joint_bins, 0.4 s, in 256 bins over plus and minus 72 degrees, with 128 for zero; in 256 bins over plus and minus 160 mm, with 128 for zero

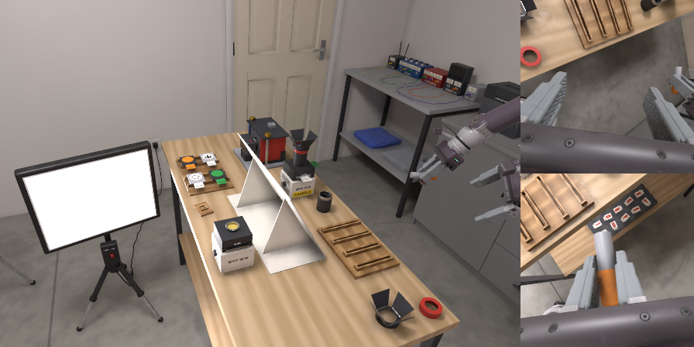R joints 21 21 57 61 59 26 88, 574 -295 199, 53 19 -82, 34 -94 0, 23. L joints -27 -4 41 102 2 6 -137, 457 -12 315, 51 -26 -82, 19 -89 41, 94. Torso joints 812. Base. Camera 669 865 810, 34 -78 -53, -91 -42 4

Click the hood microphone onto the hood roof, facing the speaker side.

128 128 128 128 128 128 128 0 128 128 128 128 128 128 128 255 128 176 66 133
